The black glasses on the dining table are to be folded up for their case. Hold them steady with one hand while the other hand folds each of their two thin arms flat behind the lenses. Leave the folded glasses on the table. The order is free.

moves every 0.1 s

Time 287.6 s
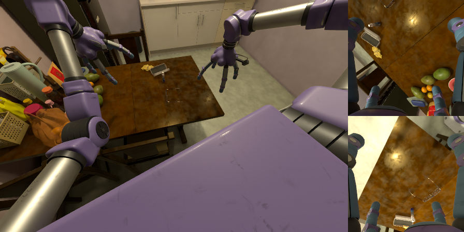C556 R565622400500600500400500498195t500390679i609500679m500609679r391500679 L419593390522592534525528407196t500610679i610500679m500390679r390500679

Rt500501500i498500500m500498500r502500500
Rt500501499i491500502m500498499r509500502
Ri481500505r519500505
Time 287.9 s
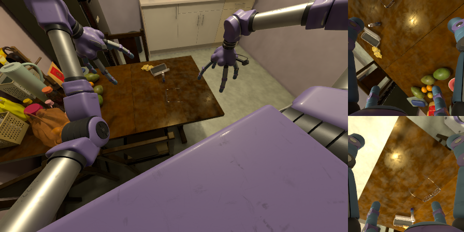C556 R565622400500600500400500498195t500391679i607500679m500608679r393500679 L419593390522592534525528407196t500610679i610500679m500390679r390500679

Rt500502499i481500505m500497500r519500505
Rt500503500i481500504m500495500r519500504
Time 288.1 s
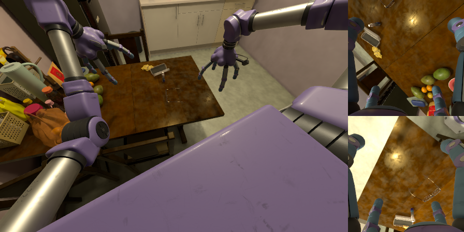C556 R565622400500600500400500498195t500392678i594500683m500607678r406500683 L419593390522592534525528407196t500610679i610500679m500390679r390500679

Rt500505501i481500503m500494501r519500503
Rt500506501i481500502m500494501r517500502
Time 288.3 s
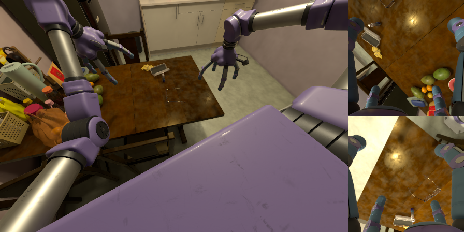C556 R565622400500600500400500498190t500394678i587500684m500603679r413500684 L419593390522592534525528407196t500610679i610500679m500390679r390500679

Rt500508500i481500500m500494500r513500500
Rt500509500i481500500m500495500r508500499
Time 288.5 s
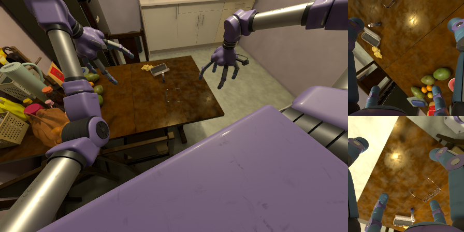C556 R565622400500600500400500498180t500400679i572500686m500599679r426500686 L419593390522592534525528407196t500610679i610500679m500390679r390500679

Rt500506500i481500499m500495500r506500499
Ri481500498r506500498
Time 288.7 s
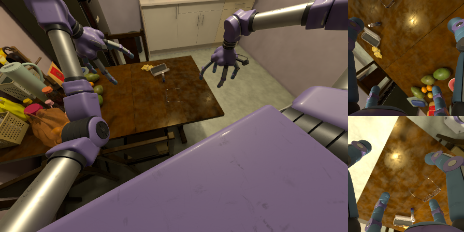C556 R565622400500600500400500498172t500405679i561500685m500596679r430500685 L419593390522592534525528407196t500610679i610500679m500390679r390500679

Ri481500497r506500498
Ri481500496r506500498
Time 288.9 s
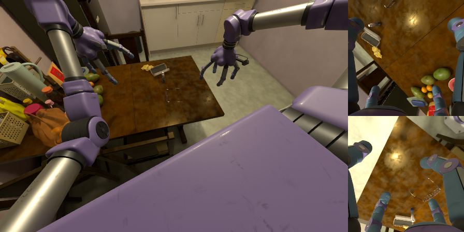C556 R565622400500600500400500498170t500405679i549500684m500595679r434500684 L419593390522591534525528407196t500610679i610500679m500390679r390500679

Rt500499500i482500495r506500498
R500501500500499501500i482500494r506500498
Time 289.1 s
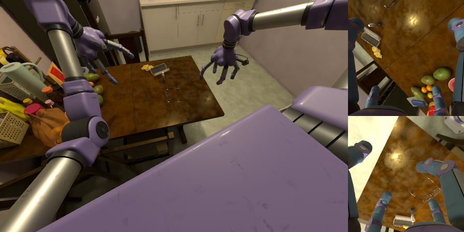C556 R565622400500600500400500498170t500405679i538500681m500595679r437500682 L419593390522592534525528407196t500610679i610500679m500390679r390500679

R498503502501495503500t500498500i483500493r506500498 L498501501501500499500
R496506503503491506500t500499500i483500492r505500497 L497502502503501498500
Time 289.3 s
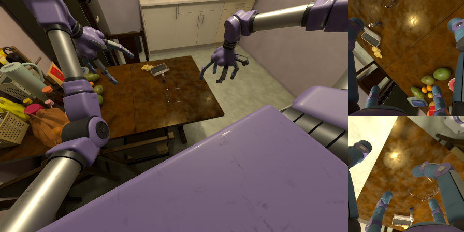C556 R565622400498600500400498495171t500404679i528500677m500595679r441500681 L419593390523591534525529407196t500610679i610500679m500390679r390500679

R492509505505486510500i484500492r504500498 L494504503504501496500
R489511505506483512500i484500491 L494505503505501495500
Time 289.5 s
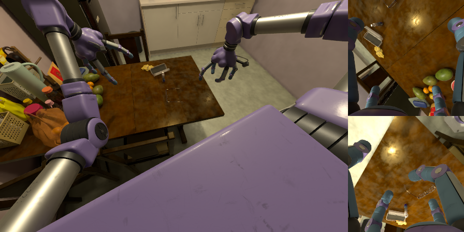C556 R563624401491600503401492485172t500404679i518500672m500595679r444500679 L418593391525590537525531408196t500610679i610500679m500390679r390500679

R486512506507482512500i485500490 L491506504506501495500
R483512507507482512500i486500489 L490507505507501494500
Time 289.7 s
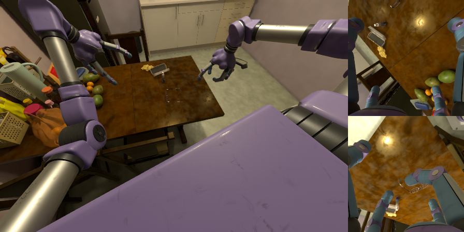C556 R561625402484599505404486475172t500404679i511500669m500595679r445500679 L417594392528588539525532409196t500610679i610500679m500390679r390500679

R480512507508482512500i486500489 L489507505508501494500
R478512508508482511500i487500488 L488509505508501493500
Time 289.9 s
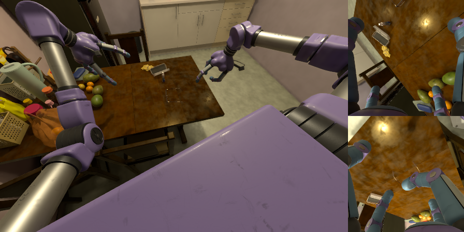C556 R556628404473596508412478459172t500404679i500500660m500595679r445500679 L415596393533583544526537411196t500610679i610500679m500390679r390500679

R478512508509483510500i488500488 L489509505509501493500
R478512509508483509500i488500487 L491507505509501494500
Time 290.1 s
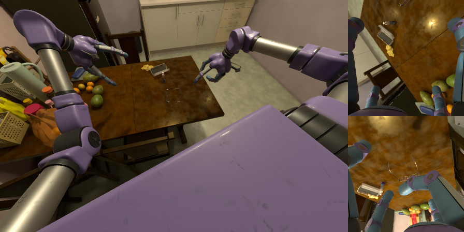C556 R551631405464593510420475446172t500404679i493500653m500595679r445500679 L412597395537579549527541413196t500610679i610500679m500390679r390500679

R474512509508483509500i489500487 L490508504508501495500
R471513510509482509500i490500486 L489508504509501494500
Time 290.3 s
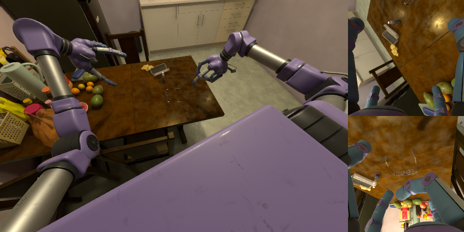C556 R545633407457590510429473435172t500404679i486500645m500595679r445500679 L410599396540574553528545415196t500610679i610500679m500390679r390500679

R468514510510481509500i491500486 L489509504509500493500
R466516512511481509500i493500489 L489509505510500494500
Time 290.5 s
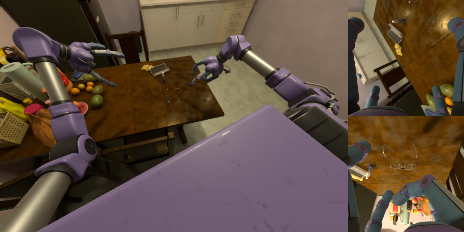C556 R539636409450586509441474424172t500404679i480500637m500595679r445500679 L408600397544569558530549418196t500610679i610500679m500390679r390500679

R464518512511481509500 L489509505510500494500
R461519513512480508500 L489509504510500494500
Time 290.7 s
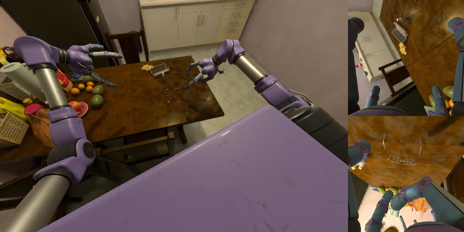C556 R531639412443581508454476414172t500404679i477500631m500595679r445500679 L406602398547563562532554422196t500610679i610500679m500390679r390500679

R457521513512479508500 L489509503510499494500
R455524513512479507500 L490509503510499494500
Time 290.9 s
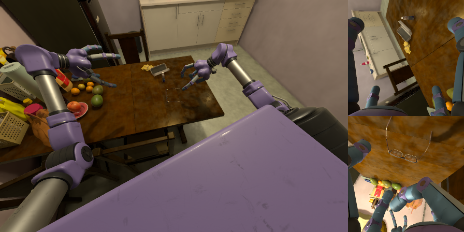C556 R522643415437577506469482407172t500404679i476500631m500595679r445500679 L404604399549556567535557426196t500610679i610500679m500390679r390500679

R453529512511479506500 L491508503510499494500
R451532511511479505500 L492507503508499495500
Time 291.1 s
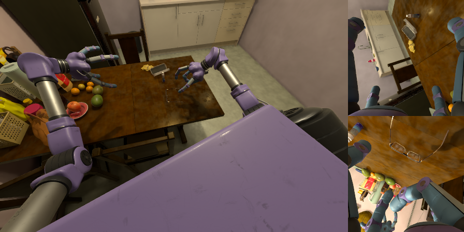C556 R512649417432574501485488402172t500404679i476500630m500595679r445500679 L402605400551549571538561430196t500610679i610500679m500390679r390500679

R456531508510481504500 L494506502506499496500
R466526505508485503500 L495504501505499497500
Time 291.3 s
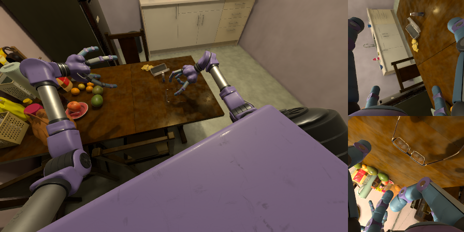C556 R502656419430571496500495400172t500404679i476500630m500595679r445500679 L401606400552544573540563433196t500610679i610500679m500390679r390500679

R479518502505490501500 L497503500504499498500
R490508501503496500500
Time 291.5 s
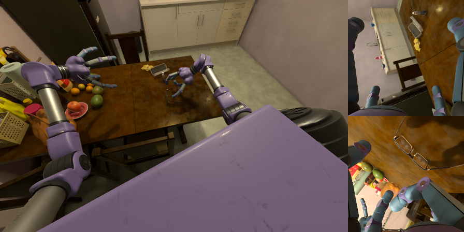C556 R497660419429570493509499400172t500404679i476500630m500595679r445500679 L400607401552541575541564435196t500610679i610500679m500390679r390500679

R498502500
hold
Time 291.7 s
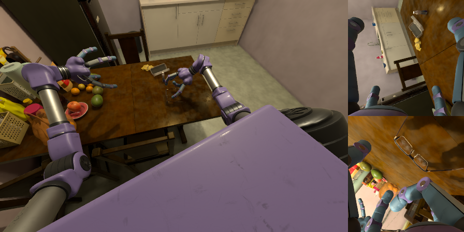C556 R496660419430571493509500400172t500404679i476500630m500595679r445500679 L400607401552541575542564436196t500610679i610500679m500390679r390500679

hold
R496510500500500500500t500499500
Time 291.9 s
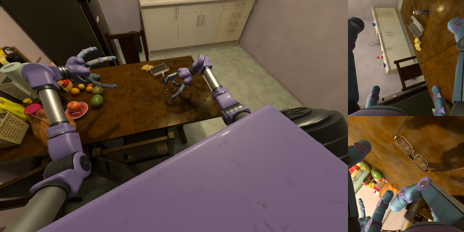C556 R496660419430571494509500400172t500404679i476500630m500595679r445500679 L400607401552541575542564436196t500610679i610500679m500390679r390500679

R492520500
R487528500
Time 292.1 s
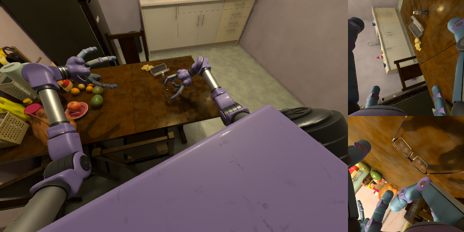C556 R495664419430571493509500400172t500403679i476500630m500595679r445500679 L400607401552541575542564436196t500610679i610500679m500390679r390500679

R486530500t500499500
R486531500
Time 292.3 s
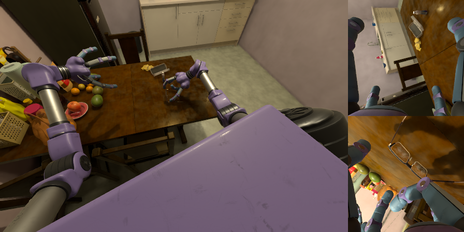C556 R492671419429571493509500400173t500403679i476500630m500595679r445500679 L400607401552541575542564436196t500610679i610500679m500390679r390500679

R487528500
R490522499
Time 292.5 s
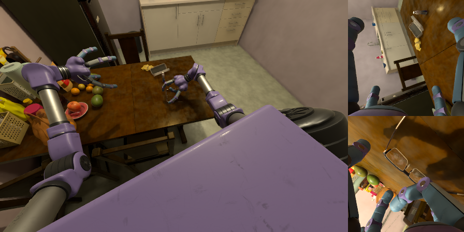C556 R489677419429571493509500400173t500402679i476500630m500595679r445500679 L400607401552541575542564436196t500610679i610500679m500390679r390500679

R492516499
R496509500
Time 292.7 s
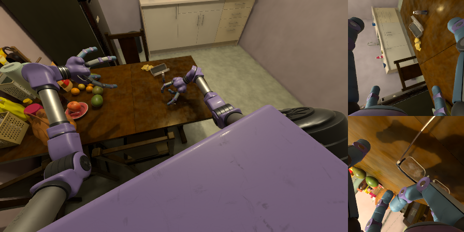C556 R487680419429571493509500400173t500402679i476500630m500595679r445500679 L400607401552541575542564436196t500610679i610500679m500390679r390500679

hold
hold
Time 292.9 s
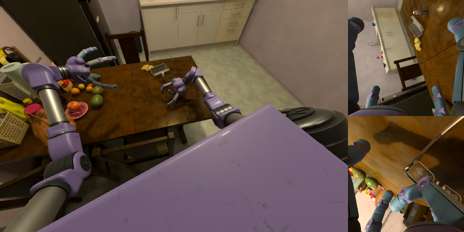C556 R487681419429571493509500400173t500402679i476500630m500595679r445500679 L400607401552541575542564436196t500610679i610500679m500390679r390500679

R504497494500498500500
R508493489500496500500
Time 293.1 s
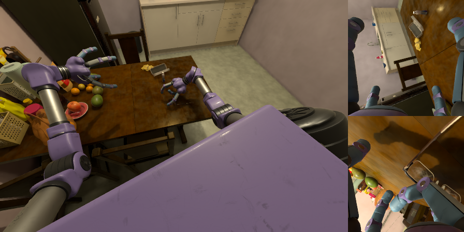C556 R487681418430571493510500401173t500402679i476500630m500595679r445500679 L400607401552541575542564436196t500610679i610500679m500390679r390500679

R514491485500494500500
R519492485500492500500
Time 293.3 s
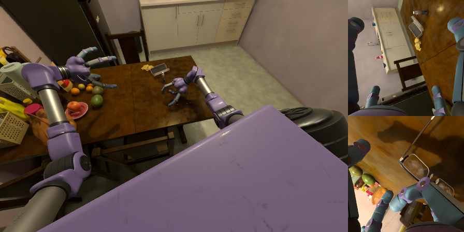C556 R489679416430571491513500401173t500402679i476500630m500595679r445500679 L400607401552541575542564436196t500610679i610500679m500390679r390500679

R523498488500491500500
R524503492500491500500
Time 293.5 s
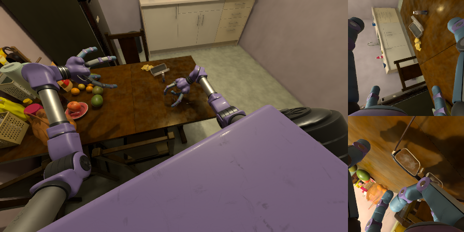C556 R494678412431571486520501402173t500402679i476500630m500595679r445500679 L400607401552541575542564436196t500610679i610500679m500390679r390500679

R521508497500494500500
R515509501
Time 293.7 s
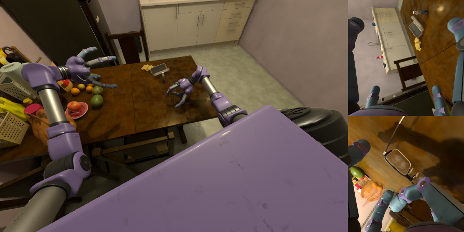C556 R498679411432571483524501403173t500402679i476500630m500595679r445500679 L400607401552541575542564436196t500610679i610500679m500390679r390500679

R508507502
R503503501
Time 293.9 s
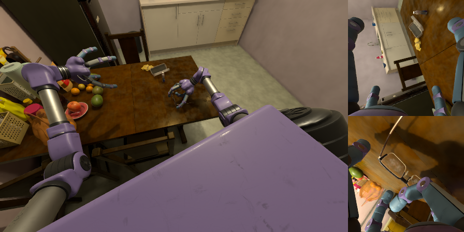C556 R501681411432571483526501403173t500402679i476500630m500595679r445500679 L400607401552541575542564436196t500610679i610500679m500390679r390500679

hold
hold
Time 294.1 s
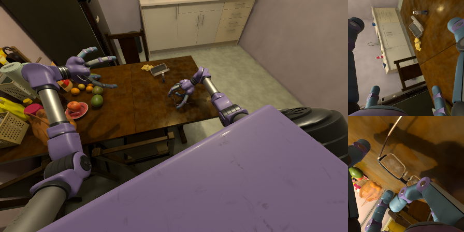C556 R501681411432571483525501403173t500402679i476500630m500595679r445500679 L400607401552541575542564436196t500610679i610500679m500390679r390500679

Rt500515501i497500492m500486502
hold
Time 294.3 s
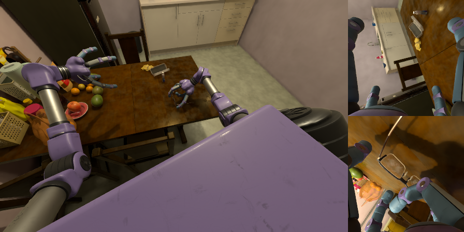C556 R501681411432571483525501403160t500409680i475500627m500589680r445500679 L400607401552541575542564436196t500610679i610500679m500390679r390500679

Rt500514500i497500492m500486501
Rt500510499i499500494m500486501
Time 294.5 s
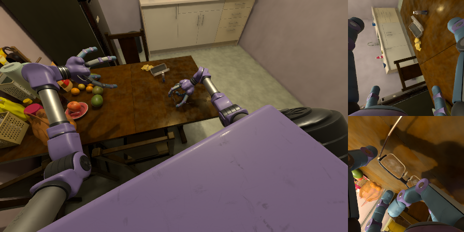C556 R501681411432571483525501403143t500418680i473500622m500580681r445500679 L400607401552541575542564436196t500610679i610500679m500390679r390500679

Ri500500495m500487500
Ri500500496m500487500
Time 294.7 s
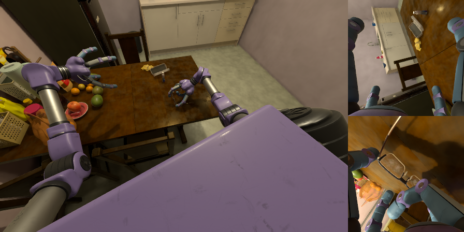C556 R501681411432571483525501403136t500420679i473500619m500576681r445500679 L400607401552541575542564436196t500610679i610500679m500390679r390500679

Rt500505500i501500496m500487500
Rt500507500i501500496m500487500
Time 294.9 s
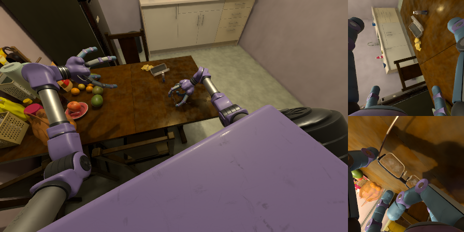C556 R501681411432571483525501403135t500420679i474500616m500574681r445500679 L400607401552541575542564436196t500610679i610500679m500390679r390500679

Rt500511500i501500496m500487500
Rt500513499m500487499
Rt500516499
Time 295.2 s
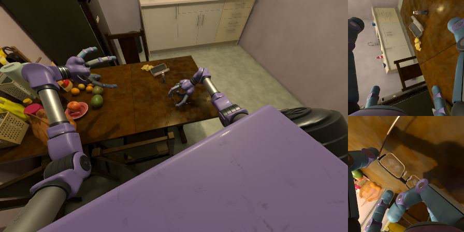C556 R501681411432571483525501403135t500420679i474500614m500575681r445500679 L400607401552541575542564436196t500610679i610500679m500390679r390500679

Rt500517499i500500499
hold
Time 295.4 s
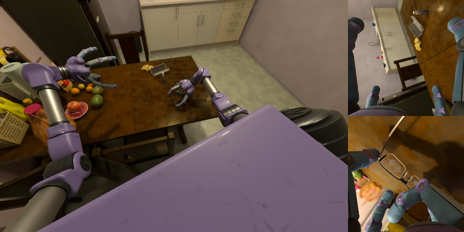C556 R501681411432571483525501403134t500423678i474500614m500577681r445500679 L400607401552541575542564436196t500610679i610500679m500390679r390500679

R498497500
R496491501
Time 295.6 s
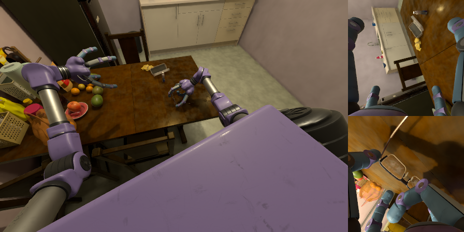C556 R501681411432571483525501403134t500424679i474500613m500578681r445500679 L400607401552541575542564436196t500610679i610500679m500390679r390500679

R491484502497502500500
R486478504493505499500
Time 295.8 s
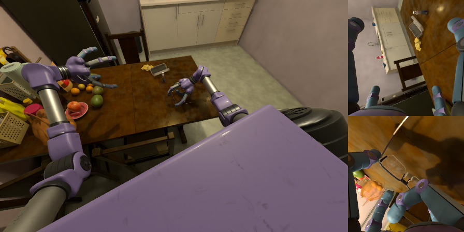C556 R499678412432571482524499403134t500425679i474500613m500579681r445500679 L400607401552541575542564436196t500610679i610500679m500390679r390500679

R480474505488508499500
R477473506484511499500
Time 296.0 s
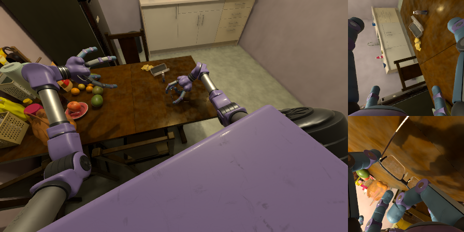C556 R497674413431570481521494402134t500425679i474500613m500579681r445500679 L400607401552541575542564436196t500610679i610500679m500390679r390500679

R475475506482513498500
R473475506481514498500
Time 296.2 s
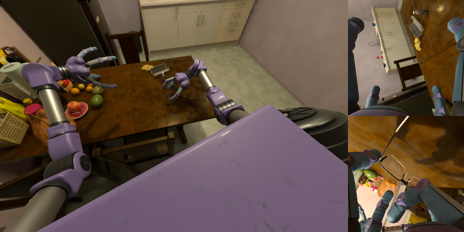C556 R490667414430568478509478403134t500425679i474500613m500579681r445500679 L400607401552541575542564436196t500610679i610500679m500390679r390500679

R471474507481514498500
R468474507481514499500
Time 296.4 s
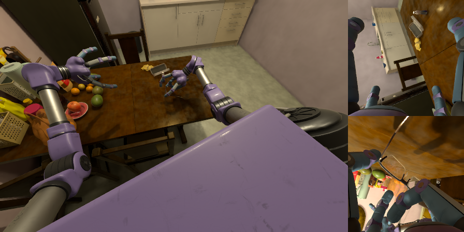C556 R484662415428566476499465406134t500425679i474500613m500579681r445500679 L400607401552541575542564436196t500610679i610500679m500390679r390500679

R467473508481514499500 L501500501
R466474508481514498500 L504501503
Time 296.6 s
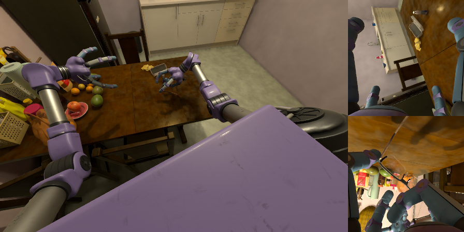C556 R479657416427563475492455411134t500425679i474500613m500579681r445500679 L400607401552541575542564436196t500610679i610500679m500390679r390500679

R465474508481514498500 L507503507
R463474508481514499500 L510504509
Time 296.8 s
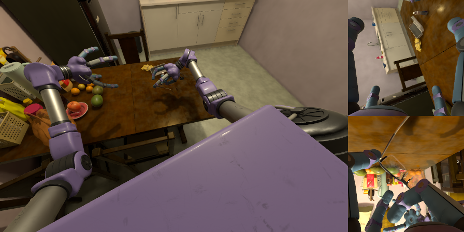C556 R470650418425560473480440422134t500425679i474500613m500579681r445500679 L402607402552541575542564436196t500610679i610500679m500390679r390500679

R464473508481514499500 L512504511
R464473508481514498500 L515505513
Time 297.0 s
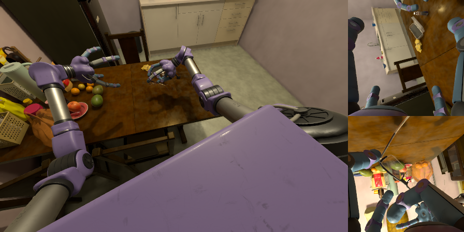C556 R462645420422557473472430434134t500425679i474500613m500579681r445500679 L404608404552541575542564436196t500610679i610500679m500390679r390500679

R465474508481514498500 L517506514
R465475508481514498500 L517506514
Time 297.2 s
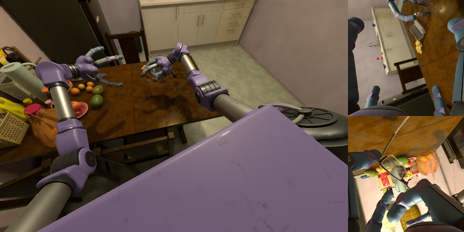C556 R456640421421555473467424444134t500425679i474500613m500579681r445500679 L407609407552541575542564436196t500610679i610500679m500390679r390500679

R466475507481514499500 L516505513
R468475507481514499500 L513504512
